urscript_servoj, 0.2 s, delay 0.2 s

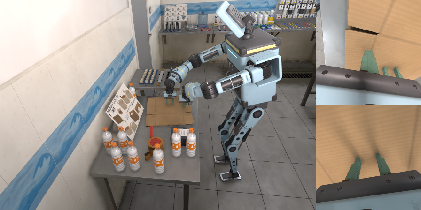R joints 78 11 -94 46 78 -68 -52, 564 -133 25, 1 0 -100, -100 -1 -1, 39. L joints 84 8 -109 78 75 -51 -13, 450 -44 46, 9 -25 -96, 100 1 9, 0. Torso joints 503. Base. Camera 654 1379 1044, 1 -83 -56, -100 3 -7
servoj([1.3594, 0.1925, -1.6411, 0.8111, 1.3605, -1.1830, -0.9032]) # right
rq_move(163) # right
servoj([1.4684, 0.1376, -1.9066, 1.3578, 1.3003, -0.8846, -0.2297]) # left
rq_move(255) # left
set_torso([0.503])
set_base([0.000, 0.000, 0.0000])

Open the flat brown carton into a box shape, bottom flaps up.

servoj([1.3506, 0.1889, -1.6437, 0.8020, 1.3584, -1.1760, -0.9081]) # right
rq_move(162) # right
servoj([1.4918, 0.1032, -1.9294, 1.3725, 1.2827, -0.9574, -0.1804]) # left
rq_move(166) # left
